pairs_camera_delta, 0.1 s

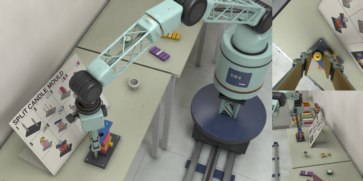R -167 207 1499, 0 65 76, -28 -73 62, 35. Base. Camera 1419, 0 -65 -76

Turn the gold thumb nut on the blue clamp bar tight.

rotation rx=+0.0 ry=-12.7 rz=-14.8 | base forward=+0 left=+0 turn_left=+0.0
